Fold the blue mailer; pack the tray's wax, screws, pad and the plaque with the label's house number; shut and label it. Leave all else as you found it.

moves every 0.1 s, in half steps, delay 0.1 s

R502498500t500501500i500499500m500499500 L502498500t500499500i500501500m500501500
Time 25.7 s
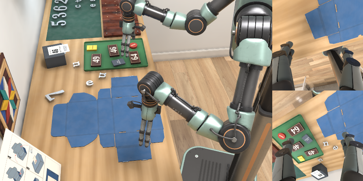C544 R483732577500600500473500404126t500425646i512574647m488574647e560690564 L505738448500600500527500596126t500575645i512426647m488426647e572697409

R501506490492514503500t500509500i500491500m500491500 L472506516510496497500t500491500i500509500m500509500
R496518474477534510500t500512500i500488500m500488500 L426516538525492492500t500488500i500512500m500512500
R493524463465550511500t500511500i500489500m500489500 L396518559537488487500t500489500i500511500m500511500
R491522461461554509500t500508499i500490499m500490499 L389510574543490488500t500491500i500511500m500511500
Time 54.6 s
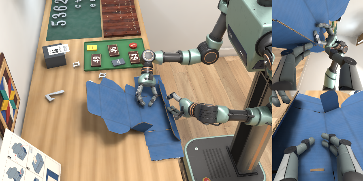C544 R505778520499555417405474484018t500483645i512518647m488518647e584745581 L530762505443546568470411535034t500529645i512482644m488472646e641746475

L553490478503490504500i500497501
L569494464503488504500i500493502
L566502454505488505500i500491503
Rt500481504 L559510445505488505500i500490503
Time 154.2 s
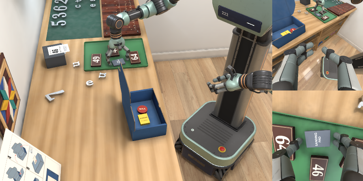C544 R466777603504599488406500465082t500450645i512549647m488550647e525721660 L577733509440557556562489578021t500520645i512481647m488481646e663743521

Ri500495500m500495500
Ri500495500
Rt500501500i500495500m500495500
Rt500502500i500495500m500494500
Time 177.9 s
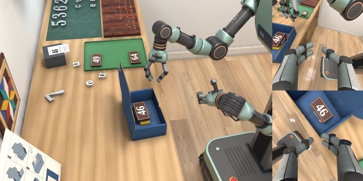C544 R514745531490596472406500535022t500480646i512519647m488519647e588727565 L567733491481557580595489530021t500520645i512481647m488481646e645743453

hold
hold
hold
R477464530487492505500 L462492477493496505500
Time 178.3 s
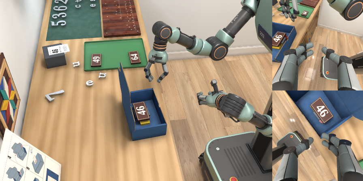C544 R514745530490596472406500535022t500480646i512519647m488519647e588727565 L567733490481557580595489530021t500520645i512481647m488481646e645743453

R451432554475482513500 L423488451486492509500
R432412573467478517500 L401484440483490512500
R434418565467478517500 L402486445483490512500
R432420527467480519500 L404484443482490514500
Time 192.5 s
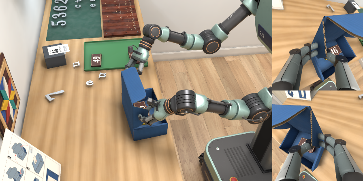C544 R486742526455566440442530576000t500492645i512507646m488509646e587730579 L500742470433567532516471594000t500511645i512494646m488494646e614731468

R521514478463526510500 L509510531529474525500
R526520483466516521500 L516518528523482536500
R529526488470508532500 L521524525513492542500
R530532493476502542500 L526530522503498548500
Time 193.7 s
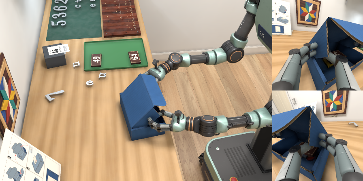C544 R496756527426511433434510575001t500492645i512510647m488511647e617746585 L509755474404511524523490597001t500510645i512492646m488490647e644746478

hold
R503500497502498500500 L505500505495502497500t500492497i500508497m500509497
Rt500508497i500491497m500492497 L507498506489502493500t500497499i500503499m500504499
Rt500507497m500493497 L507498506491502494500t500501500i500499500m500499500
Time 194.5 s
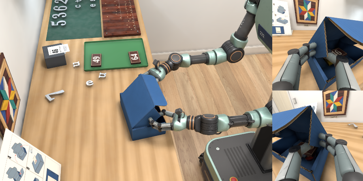C544 R497756527426510433434509574001t500492645i512510647m488511647e617746585 L510755475404515524524495597006t500512645i512489647m488487648e644746478

L557490513t500511500i500488499m500489499
L574486517i500486499m500487498
L573478515498502498500t500503500i500493499m500495498
R502502500t500504498 L558456499487518485500t500507500i500493500m500494499
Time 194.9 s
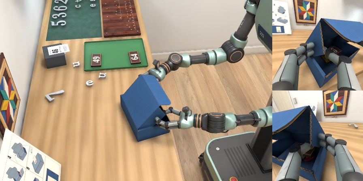C544 R497756527427511433433509574001t500492645i512509647m488511647e617746585 L522753477404516525524495597026t500521645i512478646m488478646e657748482

L541430481476534472500t500514500i500489500m500489500
L531416470473544465500t500523501i500481501m500480501
Ri500495498 L522420476475550466500t500522500i500480500m500479500
L488438506479556468500i500486500m500485500
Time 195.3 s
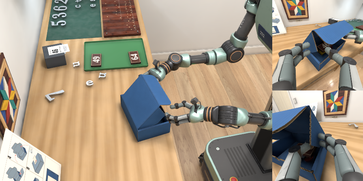C544 R497756527427511433433509574001t500492645i512509647m488511646e617746585 L531741475417538542546502589054t500536646i512465647m488465647e649746463

L453452536483560474500t500507500
L431460558491562477500m500497500
L433466559496560483500
L445480551499552487500
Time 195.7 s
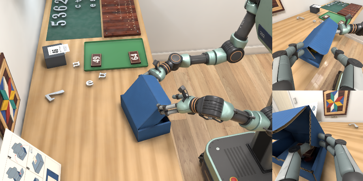C544 R497756527427511433433509574001t500491645i512508647m488510646e617746585 L523733481444554562574499567075t500547645i512455646m488455646e625737460

Rm500497499 L459504538504542493500
L465518529505536495500
L468518523505530495500
L481510518503518497500
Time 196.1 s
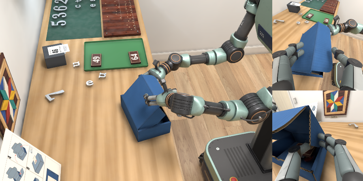C544 R497756527427511433433509574001t500491645i512508647m488510646e617746585 L514732489471556578592493539075t500547646i512455646m488454646e605721462

hold
L502500500500500500500
L502500498
hold
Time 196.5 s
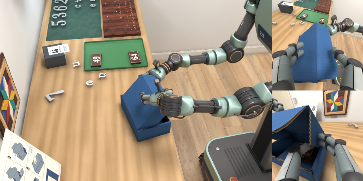C544 R497756527427511433433509574001t500491645i512508647m488510646e617746585 L511734492479555581595491531075t500547646i512455646m488454646e600715462

hold
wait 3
L502500500
hold
hold
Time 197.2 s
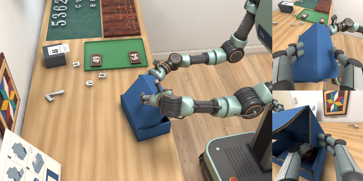C544 R497756527427511433433509574001t500491645i512508647m488510646e617746585 L511734492479555581595491531075t500547646i512455646m488454646e600716462

hold
Rt500511495i500491496m500493497 L504506501500494500500t500498500i500502500m500502500
Rt500518491i500486493m500488495 L508512502500488498500t500494500i500505500m500505500
Rt500521488i500483491m500485493 L510516502502486498500t500498500i500502500m500502500
L510514502502486500500t500494500i500505500m500505500
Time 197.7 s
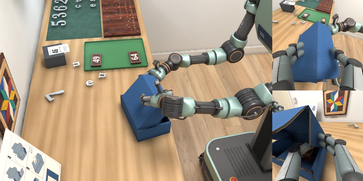C544 R497756527427511433433509574000t500492645i512508646m488510646e617746585 L512736492475555580593490536070t500544646i512457646m488457646e603720463

L508514502496490507500t500499500i500501500m500501500
Rt500520489 L505512503488496516500t500493500i500506500m500506500
L502508502485500519500t500487498i500510499m500510499
Rt500515492i500488494m500489495 L500506502487500520500t500486498i500512499m500512499
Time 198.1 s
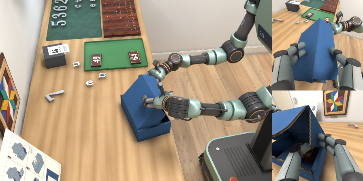C544 R497756527427511433433509574000t500493645i512507646m488509646e617746585 L512738492468556577591496541064t500541646i512460646m488459647e607724465

Rt500505498i500496499m500496499 L498506500487500520500
Rt500499500i500501500m500501500 L500506500487500520500t500490498i500509499m500512498
Rt500498500i500502500m500502500 L500506500490498518500t500493499m500509499
Rt500497500i500503500m500504500 L498506500490498518500t500495500i500503500m500509499
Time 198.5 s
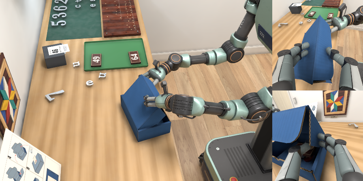C544 R497756527427511433433509574002t500491646i512508646m488510646e617746585 L512740492459558571590514541043t500530644i512472645m488467646e611729468

Rt500497499i500504500m500504500 L498506500490498518500m500507500
R504496501t500490499i500509500m500509500 L498504500490498518500t500496500i500501500m500507499
R522498509t500491500m500506500 L498504500490498518500t500495499i500502500m500507499
R545502521 L496504499490498516500m500505499
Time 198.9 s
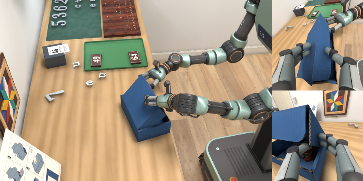C544 R497756527427511433433509574009t500487645i512512646m488514646e617746585 L511741492452557566587527541038t500528644i512474645m488471646e614731469

R556502525 L498504500495498511500t500496500m500504500
R554500531i500502501 Lt500499500m500502500
R542492551 Lt500501501i500499501m500501500
R529482572 Lt500502501i500498501m500501500
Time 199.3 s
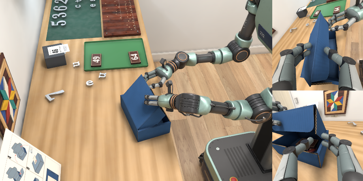C544 R508757533427511433433509574021t500480645i512518646m488518646e629749593 L511741491446555564584536540034t500526644i512476645m488473646e616733471

R522474583
R519474580 Li500498500m500500501
R513482550 Lt500501500
hold
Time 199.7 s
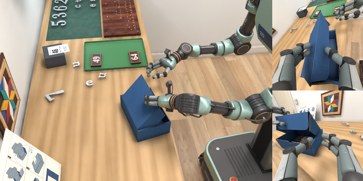C544 R512753548427511433433509574022t500480645i512519647m488518646e631747607 L510741491446555564584536540037t500528645i512474646m488473646e616733471

hold
Lm500500499
hold
hold
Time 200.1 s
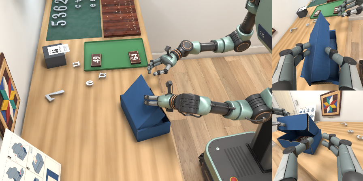C544 R512752550427511433433509574022t500480645i512519647m488519646e632747610 L510742492446555564584536540039t500529645i512473646m488472646e616733471

R500500500
Lt500498500m500502500
Li500501500
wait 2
L512512503495500513500t500499500
L521526507490500526500i500499500m500501500
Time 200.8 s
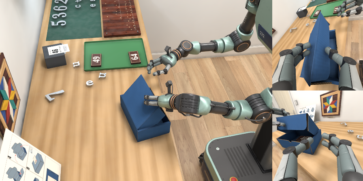C544 R512752550427511433433509574022t500480645i512519647m488519646e632747610 L510742492446555564584536540038t500529645i512474646m488472646e616733471

L527536508487500532500
L523536507486500534500t500500501
L521538507488500534500
L519540506488500532500
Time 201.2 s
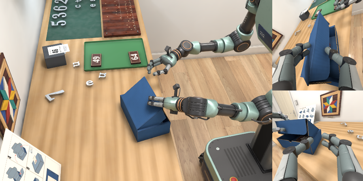C544 R512752550427511433433509574022t500480645i512519647m488519646e632747610 L514747493436549559575555536039t500528645i512473646m488470647e626740475

L517542506488500532500
L513538505489500530500m500501500
L510524502498500508500
L504508501506500485500t500501500i500499500m500499500
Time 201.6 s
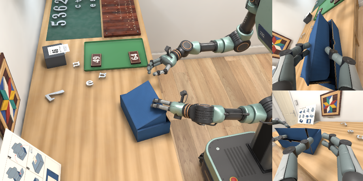C544 R512752550427511433433509574022t500480645i512519647m488519646e632747610 L517755494426538556561573531040t500529646i512473646m488470647e637744479

L500500500510500476500t500502500i500498500m500499500
L502500500509500478500t500503500i500496500m500498500
L504500501507500479500
L504502501507500479500t500504499i500495500m500499499
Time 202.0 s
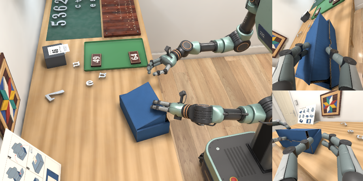C544 R512752550427511433433509574022t500480645i512519647m488519646e632747609 L518756494431544558569564534046t500532646i512472646m488465647e635743478

L504504501511500472500
L506510501512500466500t500504499i500495500m500500499
L506514501512500468500t500503500
L508520502510500474500t500504500i500495500m500498500
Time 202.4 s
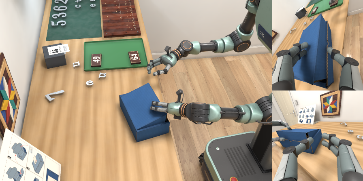C544 R512752550427511433433509574022t500480645i512519647m488519646e632747609 L519756495440552561579548538054t500535645i512467646m488462646e630741476

L508522502508500481500
L508524502505500489500t500504500i500495500m500496500
L506522501501500494500
L506520501m500497500
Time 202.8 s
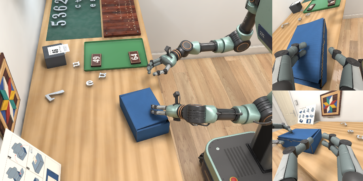C544 R512752550427511433433509574022t500480645i512519647m488519646e632747610 L520760495447556564585535540061t500539645i512462646m488460646e628740475

Li500499501m500498501
L502502500
L502474500
L502450500
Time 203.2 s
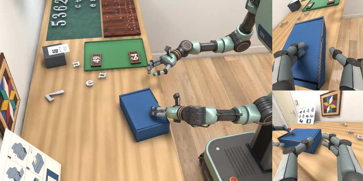C544 R512752550427511433433509574022t500480645i512519647m488519646e632747610 L520763495447556564585534540065t500541645i512460647m488457647e628741475

L500454500m500502500
Lm500503500
hold
hold
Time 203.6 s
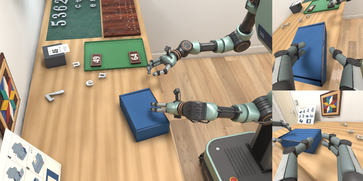C544 R512752550427511433433509574022t500480645i512519647m488519646e632747610 L520756495447556564585534540065t500541645i512460647m488458647e627740475

R486504517519492515500 L485492493507518497500t500496500i500504500m500504500
R472508535536486529500 L471486485513534495500t500488500i500512500m500512500
R464508541541484534500 L462484479515538495500i500512500m500512500
R467508538538486533500 L465488482517534498500t500488500i500512500m500512500
